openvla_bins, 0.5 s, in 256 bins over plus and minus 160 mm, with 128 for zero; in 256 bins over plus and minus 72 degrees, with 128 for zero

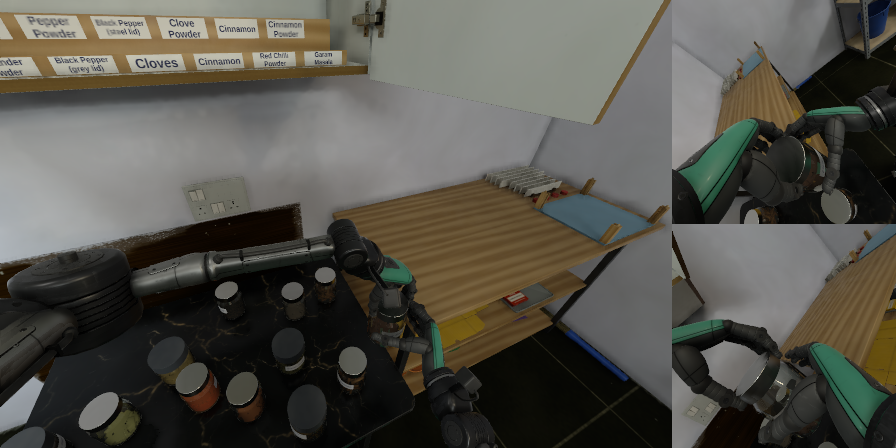R 124 205 568, -77 -32 56, 64 -46 61, 96, tips 16 -14 122, 21 108 123, 4 108 124, -13 109 120, -28 105 102. L 113 170 545, -2 80 60, -90 24 -36, 65, tips 16 -8 125, 23 -89 126, 5 -88 125, -13 -80 122, -27 -84 109. Base. Head 0 36. Camera 1468, 0 -81 -59

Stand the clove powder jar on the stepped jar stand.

125 127 129 128 128 128 255 128 128 128 128 128 128 128 128 128 128 128 128 128 128 128 128 128 128 128 128 128 134 127 129 128 128 128 128 128 128 128 128 131 128 128 128 128 128 128 128 128 128
